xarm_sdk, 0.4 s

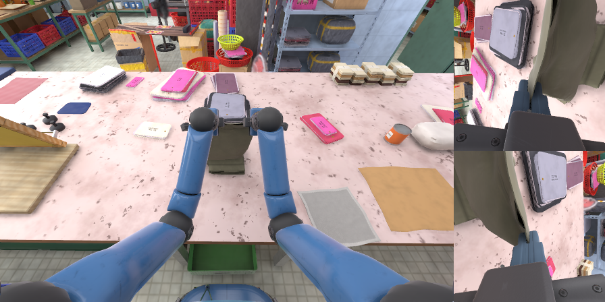R 695 -96 336, 73 12 -67, 68 1 73, 3. L 697 46 332, 73 -10 -68, -68 -1 -73, 7. Base. Head 0 49. Camera 109 0 832, 66 0 -75, 0 -100 0
right.set_servo_cartesian([694.8, -95.6, 335.5, 132.6, -4.2, 95.1])
right.set_gripper_position(27)
left.set_servo_cartesian([696.9, 46.4, 332.4, -132.9, -4.5, -93.9])
left.set_gripper_position(60)
base.move(0.0, 0.0, 0.0)
head.move(0.0, 48.7)

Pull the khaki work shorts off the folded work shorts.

right.set_servo_cartesian([652.6, -96.7, 294.8, 132.1, -4.2, 95.2])
right.set_gripper_position(0)
left.set_servo_cartesian([654.1, 44.2, 292.6, -132.3, -4.4, -94.0])
left.set_gripper_position(0)
base.move(0.1, 0.0, 0.0)
